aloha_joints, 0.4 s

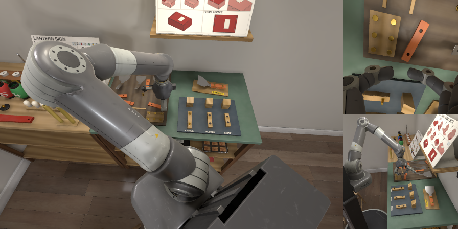R joints -35 46 -76 127 43 63 -60, 444 -200 83, 5 -4 -100, 82 -57 6, 24, tips 0 -25 158, 30 122 160, 0 23 160, -30 125 156. Torso joints 734. Base. Head -40 56. Camera -5 111 771, 43 -36 -83, -64 -77 0
[-0.604, 0.807, -1.323, 2.213, 0.756, 1.093, -1.042, 0.16, 0.000, -0.025, 0.158, 0.030, 0.122, 0.160, 0.000, 0.023, 0.160, -0.030, 0.125, 0.156, 0.734, 0.000, 0.000, 0.000, -0.690, 0.973]

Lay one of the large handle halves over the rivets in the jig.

[-0.599, 0.756, -1.252, 2.167, 0.710, 1.062, -1.232, 0.16, 0.000, -0.025, 0.158, 0.030, 0.125, 0.156, 0.000, 0.022, 0.160, -0.030, 0.125, 0.156, 0.733, 0.000, 0.000, 0.000, -0.690, 0.974]
